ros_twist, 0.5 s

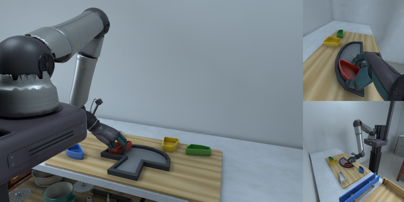R 493 51 60, 50 -6 -87, -7 -100 3, 50, tips 15 12 124, 24 79 126, 6 76 125, -10 42 56, -22 41 51. Base. Camera -260 -448 501, 88 40 -25, 42 -91 3

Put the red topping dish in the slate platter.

twist: {linear: {x: -0.002, y: 0.006, z: -0.005}, angular: {x: 0.00, y: 0.00, z: 0.03}}
gripper: {position: 0.036}
thumb: {thumb_x: -0.001, thumb_y: -0.012, thumb_z: 0.003}
index: {index_x: 0.002, index_y: 0.007, index_z: 0.000}
middle: {middle_x: 0.000, middle_y: 0.004, middle_z: 0.000}
ring: {ring_x: 0.000, ring_y: 0.000, ring_z: 0.000}
little: {little_x: 0.000, little_y: 0.000, little_z: 0.000}
cmd_vel: {linear: {x: 0.000, y: 0.000}, angular: {z: 0.000}}
